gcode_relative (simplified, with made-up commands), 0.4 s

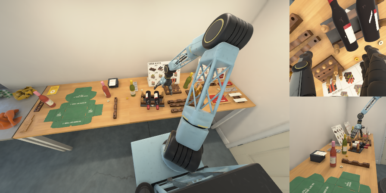R 657 -176 150, 5 5 -100, 70 71 7, 152, tips 0 -92 176, 30 90 178, 0 90 178, -30 90 178. Base. Camera 14 185 922, 61 -14 -78, -23 -97 0

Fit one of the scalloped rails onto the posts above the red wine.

G91 G1 X-1.2 Y52.2 Z13.5 A0.1 B0.3 C2.0 S131.4
M100 (thumb) 0.0 14.5 0.7
M100 (index) 0.0 -14.3 0.4
M100 (middle) 0.0 -13.9 0.8
M100 (ring) 0.0 -13.4 0.5
